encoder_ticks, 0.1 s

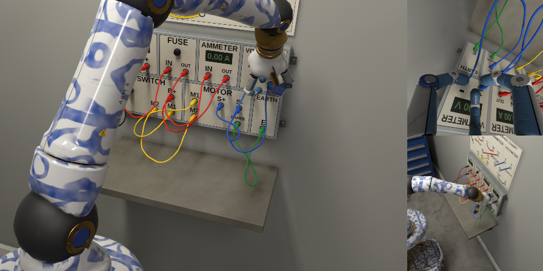R joints 18 24 -10 83 32 47 -131, 645 -194 1110, 57 7 -82, 1 100 10, 23, tips 0 -20 133, 17 9 133, -16 9 133. Torso joints 519. Base. Camera -290 -312 1456, 85 25 -47, 30 -95 5
2258,2320,1933,2993,2412,2583,562,23,0,-20,133,17,9,133,-16,9,133,519,0,0,2048

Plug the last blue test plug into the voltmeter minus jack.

2269,2248,1922,3070,2383,2606,552,23,0,-20,133,18,10,132,-16,9,133,519,0,0,2048
